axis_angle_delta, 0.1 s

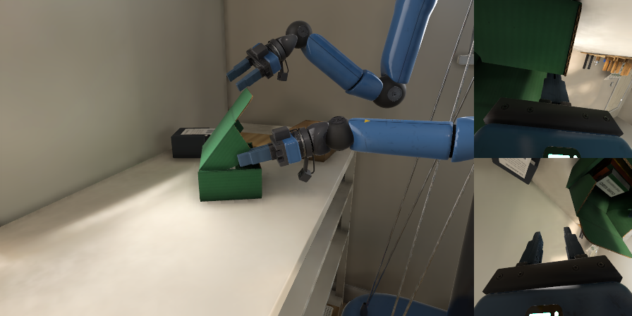R 585 -165 251, 82 24 -53, -50 74 -44, 43. L 568 77 98, 97 6 -22, -6 100 1, 2. Base. Camera 563 788 342, 3 -95 -32, -100 -2 -3

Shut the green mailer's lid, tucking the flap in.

right position: 0.9 2.7 2.0; rotation: -0.77 0.33 0.54 19.4; gripper: 5.1
left position: 0.0 0.0 -0.1; rotation: -0.73 0.66 0.14 0.2; gripper: 0.0
base: 0.0 0.0 0.0
